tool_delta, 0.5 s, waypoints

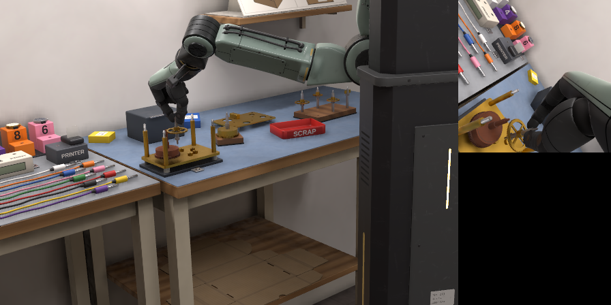R -141 389 1608, 12 93 35, -75 -14 64, 0, tips 20 44 148, 22 66 149, 8 53 78, -14 49 70. Base. Camera 510, -1 29 96, 100 4 0

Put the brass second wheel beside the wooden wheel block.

R456510446500500500500t502513496i502487495m500500498r500503498 B500500500
